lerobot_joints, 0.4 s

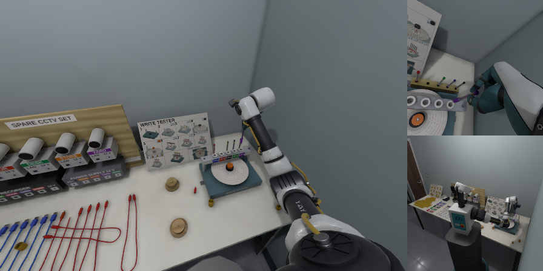R joints 34 40 95 22 -96 26, 521 -501 310, 0 -1 -100, 86 -50 0, 0, tips 15 36 124, 17 56 125, 6 45 63, -10 43 56, -22 42 50. Torso joints 421. Base. Camera 71 -45 736, 70 -35 -62, -45 -89 0
{"j1.pos": 34.4, "j2.pos": 40.3, "j3.pos": 95.2, "j4.pos": 22.3, "j5.pos": -95.6, "j6.pos": 26.4, "grip.pos": 0, "thumb_x.pos": 15.4, "thumb_y.pos": 35.8, "thumb_z.pos": 124.0, "index_x.pos": 16.8, "index_y.pos": 55.5, "index_z.pos": 125.1, "middle_x.pos": 6.3, "middle_y.pos": 45.2, "middle_z.pos": 63.0, "ring_x.pos": -9.8, "ring_y.pos": 42.6, "ring_z.pos": 55.9, "little_x.pos": -21.9, "little_y.pos": 41.7, "little_z.pos": 50.4, "t1.pos": 420.5, "forward.pos": 0.0, "left.pos": 0.0, "turn_left.pos": 0.0}

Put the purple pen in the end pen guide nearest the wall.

{"j1.pos": 31.8, "j2.pos": 41.9, "j3.pos": 96.1, "j4.pos": 24.0, "j5.pos": -94.0, "j6.pos": 27.8, "grip.pos": 0, "thumb_x.pos": 17.0, "thumb_y.pos": 45.9, "thumb_z.pos": 120.9, "index_x.pos": 18.0, "index_y.pos": 46.4, "index_z.pos": 121.7, "middle_x.pos": 6.3, "middle_y.pos": 44.7, "middle_z.pos": 63.6, "ring_x.pos": -9.9, "ring_y.pos": 42.7, "ring_z.pos": 55.7, "little_x.pos": -21.4, "little_y.pos": 41.4, "little_z.pos": 50.7, "t1.pos": 420.5, "forward.pos": 0.1, "left.pos": 0.1, "turn_left.pos": 0.0}
